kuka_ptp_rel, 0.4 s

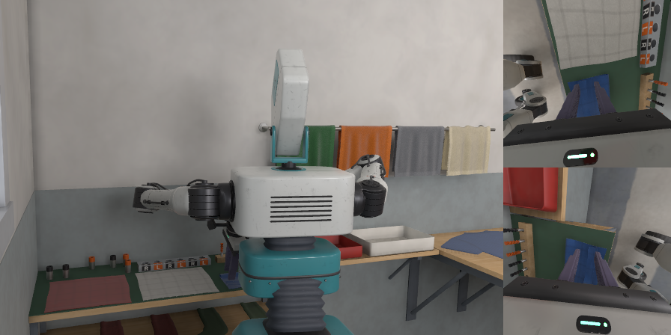R joints 103 29 -117 136 -118 71 13, 358 -90 49, 34 6 -94, -92 -16 -35, 36. L joints 82 35 -99 143 -123 97 28, 322 126 48, 35 5 -94, 92 16 35, 36. Torso joints 328. Base. Camera -1208 361 609, 97 -19 -13, -19 -98 2

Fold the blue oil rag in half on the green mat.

R: PTP_REL {A1 1.57, A2 0.53, A3 1.83, A4 -1.64, A5 5.81, A6 -0.48, A7 -3.82}
L: PTP_REL {A1 1.44, A2 1.23, A3 2.76, A4 -0.92, A5 4.94, A6 -0.90, A7 -2.49}
